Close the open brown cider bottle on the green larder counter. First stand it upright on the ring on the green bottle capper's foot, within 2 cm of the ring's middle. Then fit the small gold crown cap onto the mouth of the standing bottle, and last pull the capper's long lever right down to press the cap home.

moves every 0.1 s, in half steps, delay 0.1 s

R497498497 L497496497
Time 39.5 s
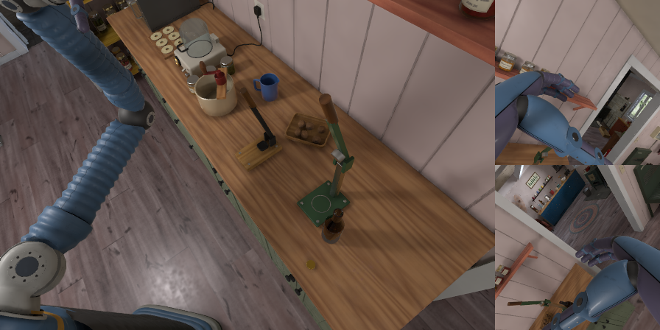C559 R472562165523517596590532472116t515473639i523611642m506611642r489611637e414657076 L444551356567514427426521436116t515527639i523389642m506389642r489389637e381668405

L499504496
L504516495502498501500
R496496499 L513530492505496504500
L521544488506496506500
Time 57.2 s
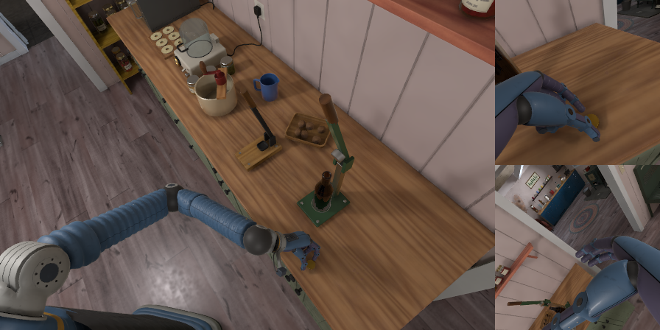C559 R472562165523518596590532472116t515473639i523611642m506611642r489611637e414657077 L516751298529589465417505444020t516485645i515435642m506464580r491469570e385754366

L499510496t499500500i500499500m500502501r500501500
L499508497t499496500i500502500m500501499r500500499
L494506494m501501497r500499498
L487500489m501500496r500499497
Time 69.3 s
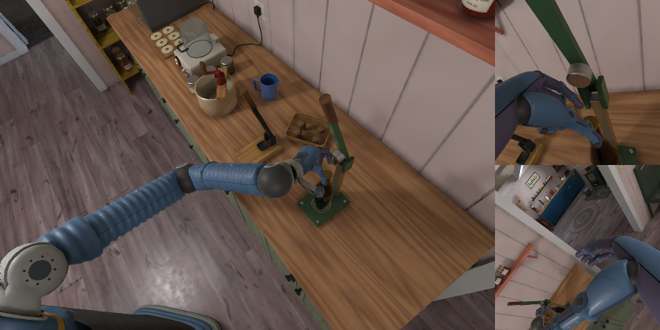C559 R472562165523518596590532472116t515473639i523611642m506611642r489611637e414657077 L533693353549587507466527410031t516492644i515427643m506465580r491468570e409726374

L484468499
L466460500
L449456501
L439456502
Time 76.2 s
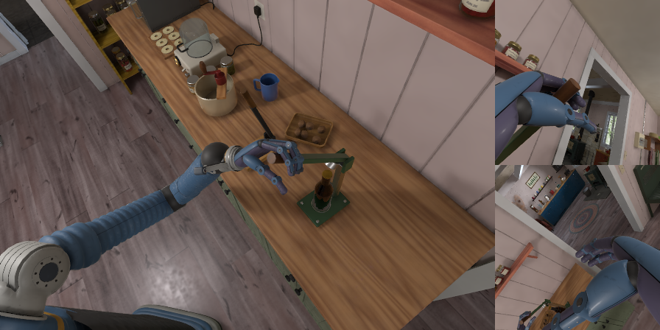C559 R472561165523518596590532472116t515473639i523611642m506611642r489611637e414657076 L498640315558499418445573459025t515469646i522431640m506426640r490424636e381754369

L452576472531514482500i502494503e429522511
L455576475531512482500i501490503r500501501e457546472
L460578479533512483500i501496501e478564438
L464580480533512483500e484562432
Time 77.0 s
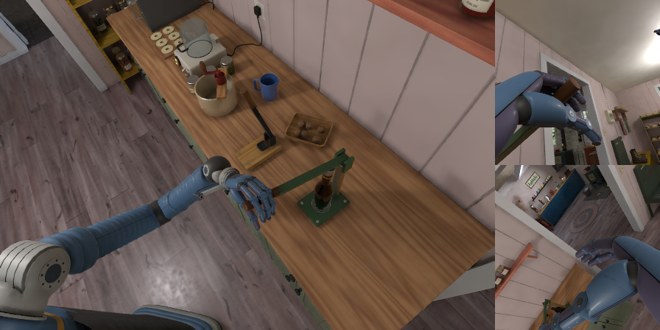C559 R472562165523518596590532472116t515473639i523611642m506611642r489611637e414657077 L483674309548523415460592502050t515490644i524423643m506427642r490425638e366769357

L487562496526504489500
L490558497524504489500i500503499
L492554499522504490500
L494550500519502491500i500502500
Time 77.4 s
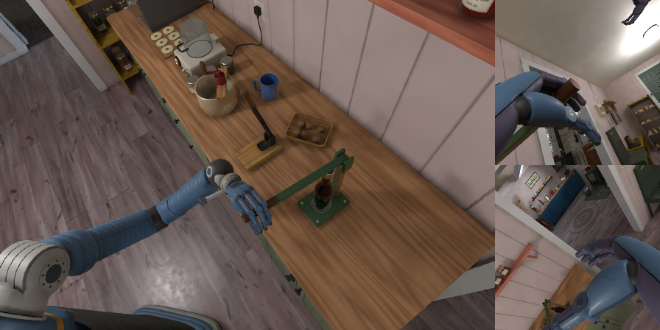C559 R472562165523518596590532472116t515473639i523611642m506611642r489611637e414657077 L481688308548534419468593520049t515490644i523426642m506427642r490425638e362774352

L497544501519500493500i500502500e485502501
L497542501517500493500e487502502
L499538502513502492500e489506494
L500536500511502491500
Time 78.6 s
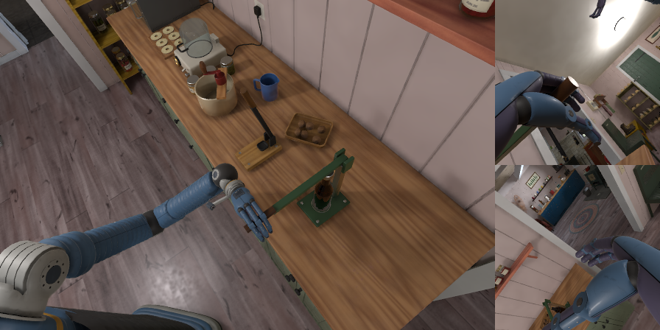C559 R472562165523517596590532472116t515473639i523611642m506611642r489611637e414657077 L481706310552543426479590538052t515490644i523420642m506427642r490425638e356777349

L501506498t500503500i500513500m500497500r500498500
L499496497497500501500t500507499i500510500m500494500r500494500
L497482495494500505500t500510499i500506500m500491500r500491500
L495458494487498508500t500511498i499499500m500489500r500490500
L495436494482498511500t500511498i499490500m500489500r500489500
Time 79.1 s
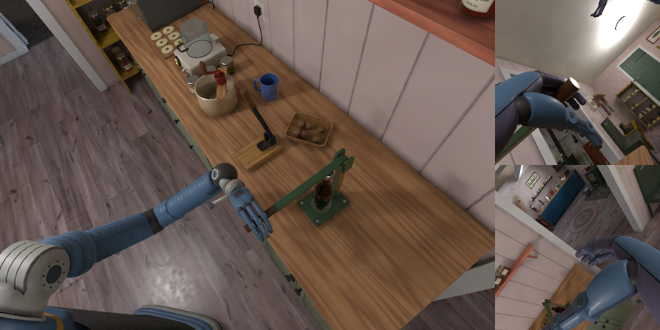C559 R473562165523518596590532472116t515473639i523611642m506611642r489611637e414657077 L481704310550543425476590536060t515498643i523426643m506419642r490418638e357776350

L496418492475498513500t500511499i499484500m500489500r500489500
L500408494469498513500t500510501i500481500m500489500r500489500
L506402495466496514500t499514499i500479499m500489500r500489500e531484514
L511400497464496516500t500511499i500480498m500489500r500489500e531478522
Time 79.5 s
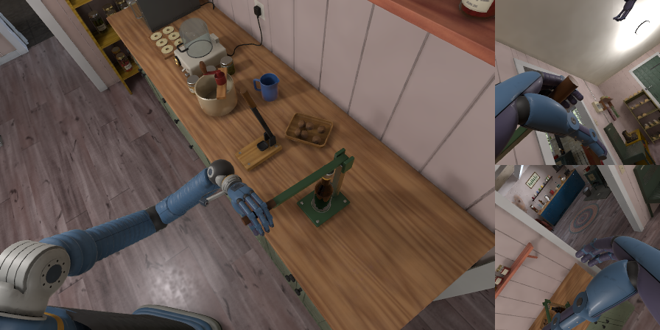C559 R472562165523518596590532472116t515473639i523611642m506611642r489611637e414657077 L481686309548533419466592518091t515511643i523405643m506405642r490404638e363773354

L516400503464494516500t500510498i500483498m500491500r500491500
L519400506464492516500
L523402507464490516500
L529404509464490516500i500501500
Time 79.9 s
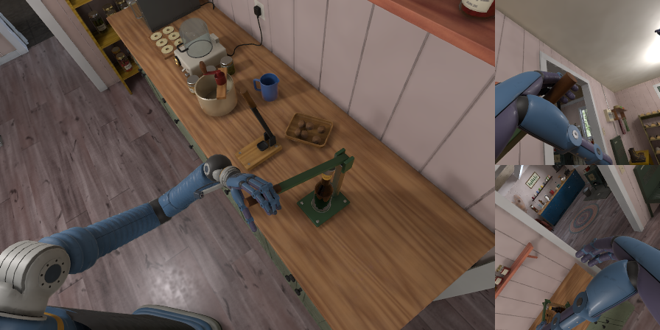C559 R472562165523518596590532472116t515473639i523611642m506611642r489611637e414657077 L486666309548518414455589493116t515522641i523384640m506395642r490394638e368765362

L535404515465488516500i500504501
L539406516465486516500i500506501e530434558
L542410520465486516500i500507502e565474500
L547414523467486517500i500507501e601508446
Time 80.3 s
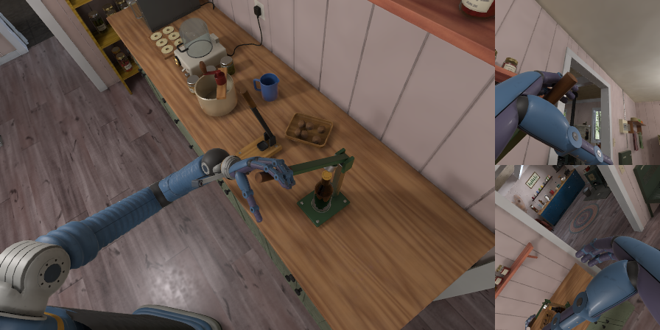C559 R472561166523518596590532472116t515473639i523611642m506611642r489611637e414657077 L494646313554503416446578468116t515522641i523388641m506394642r490394638e377753371

L553418525469484518500i501506501
L556420528469482519500i500505501
L559424533469480519500
L560430536471480520500
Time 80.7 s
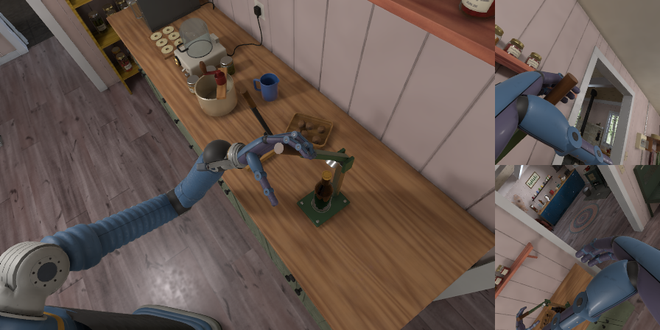C559 R473562165523518596590533472116t515473639i523611642m506611642r489611637e414657077 L507630320563493423441560446113t515522641i523394642m506394642r490394638e401753355

L558438535473480519500
L554446534476482517500
L548456528481484515500
L538464527486486512500
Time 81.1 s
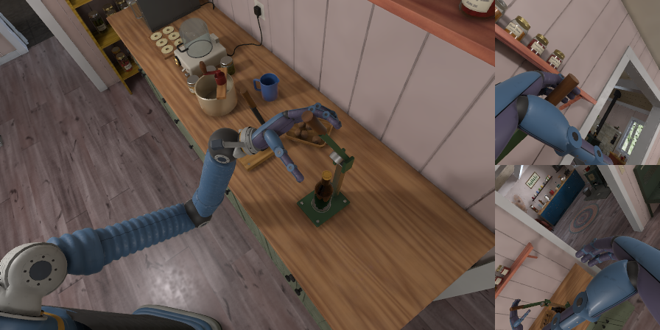C559 R472562165523518596590532472116t515473639i523611642m506611642r489611637e414657077 L520619328573489433442540429113t515522641i523395642m506394642r490394638e420746344

L518474529489490509500
L496482532491492508500
L475488540494494505500
L458494547497496503500i500499500
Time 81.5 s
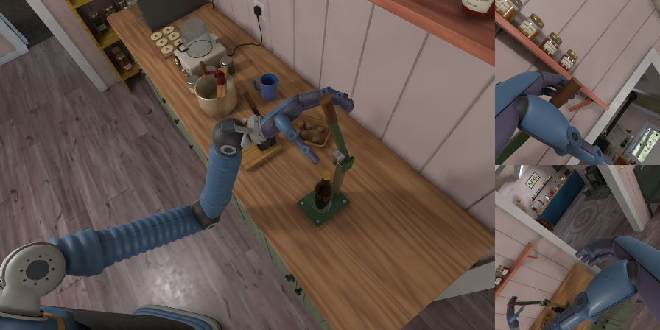C559 R472562165523518596590532472116t515473639i523611642m506611642r489611637e414657077 L524615335578490439444531423112t515522641i523396643m506394642r490394638e424743344

L442498551
L431498552
L425500539
L424500522499500502500
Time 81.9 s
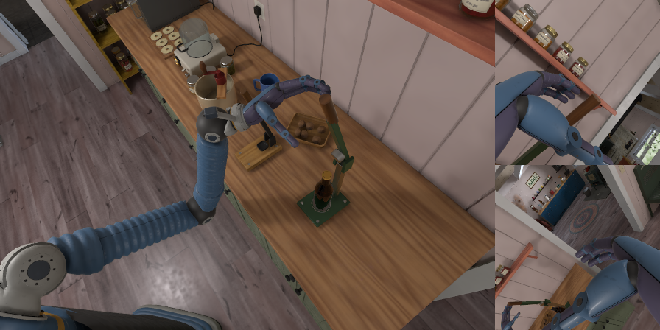C559 R472562165523518596590532472116t515473639i523611642m506611642r489611637e414657077 L514616345579490440445529422113t515522640i523395643m506394642r490394638e418744349

L431498507
L441498500500500500500
L451498495
L462498494
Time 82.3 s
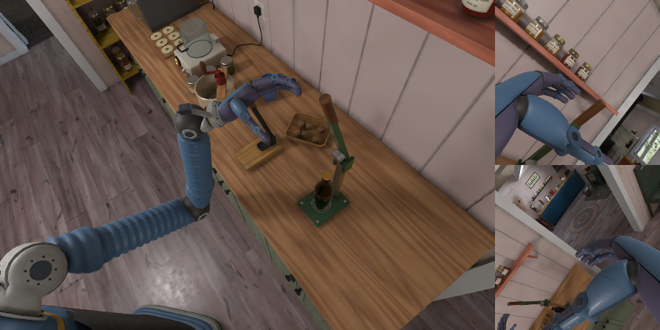C559 R472562165523518596590532472116t515473639i523611642m506611642r489611637e414657077 L498617348579490440445529422113t515522640i523395643m506394642r490394638e411748353

L478496497
L490496499
hold
hold
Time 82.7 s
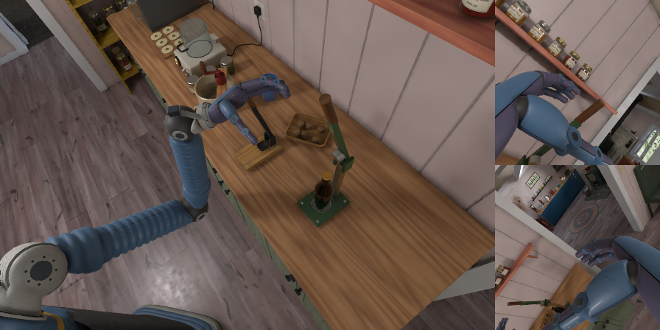C559 R472562165523518596590532472116t515473639i523611642m506611642r489611637e414657077 L495617348579490440445529422113t515522640i523395643m506394642r490394638e410749353

hold
hold
hold
L497494497
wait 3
L495496496
hold
hold
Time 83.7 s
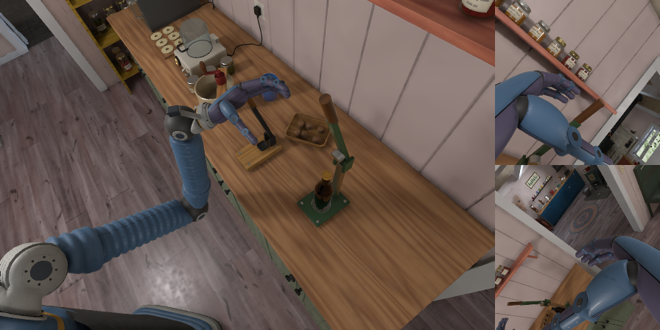C559 R472562165523518596590532472116t515473639i523611642m506611642r489611637e414657077 L495617348579490440445529422113t515522640i523395643m506394642r490394638e410749353

hold
hold
hold
hold
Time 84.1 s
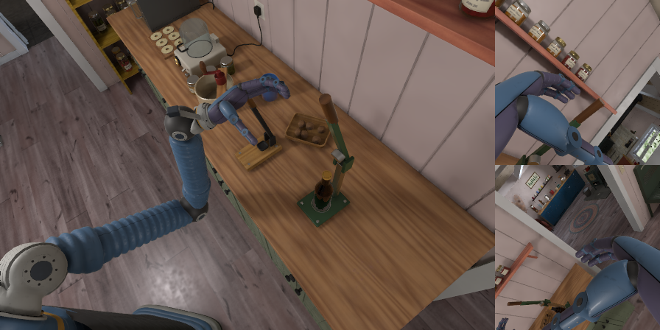C559 R472562165523518596590532472116t515473639i523611642m506611642r489611637e414657077 L495617348579490440445529422113t515522640i523395643m506394642r490394638e410749353

hold
hold
hold
hold
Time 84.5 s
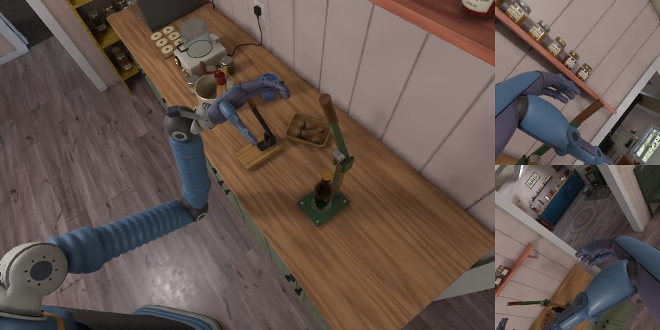C559 R472562165523518596590532472116t515473639i523611642m506611642r489611637e414657077 L495617348579490440445529422113t515522640i523395643m506394642r490394638e410749353

done
